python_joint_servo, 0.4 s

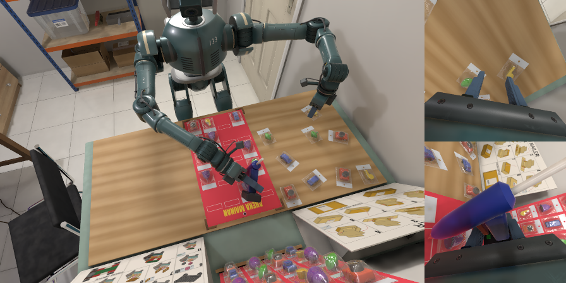R joints 87 10 -88 51 -83 21 -82, 735 54 949, 66 66 -37, 48 2 88, 44. L joints 110 67 -103 89 -82 96 -120, 467 412 916, 0 -1 -100, -62 79 0, 47. Torso joints 272. Base. Camera 941 -120 1661, -51 9 -86, 24 97 -5
right.servo_j([1.514, 0.177, -1.529, 0.891, -1.453, 0.373, -1.435])
right.gripper.move(0.044)
left.servo_j([1.922, 1.164, -1.797, 1.552, -1.426, 1.671, -2.097])
left.gripper.move(0.047)
torso.move(0.272)
base.move(0.000, 0.000, 0.000)

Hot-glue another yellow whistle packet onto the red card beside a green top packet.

right.servo_j([1.516, 0.178, -1.531, 0.893, -1.455, 0.373, -1.430])
right.gripper.move(0.041)
left.servo_j([1.920, 1.256, -1.776, 1.546, -1.457, 1.711, -2.515])
